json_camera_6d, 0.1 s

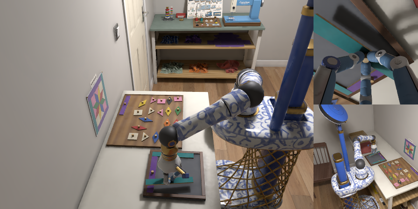R 52 306 1029, 4 77 63, -99 13 -11, 7, tips 0 -11 146, 10 5 146, -10 6 146. Base. Camera 1717, -5 -81 -59
{"arm": {"position": [0.052, 0.306, 1.029], "rotation": [0.167, 0.622, -0.765, -0.985, 0.134, -0.106], "gripper": 0.007, "thumb": [0.000, -0.011, 0.146], "index": [0.010, 0.005, 0.146], "middle": [-0.010, 0.006, 0.146]}, "base": [0.000, 0.000, 0.000]}

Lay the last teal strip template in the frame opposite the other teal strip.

{"arm": {"position": [0.071, 0.321, 1.009], "rotation": [0.063, 0.625, -0.778, -0.997, 0.079, -0.017], "gripper": 0.000, "thumb": [0.000, -0.004, 0.143], "index": [0.000, 0.000, 0.140], "middle": [0.001, -0.001, 0.140]}, "base": [0.000, 0.000, 0.000]}
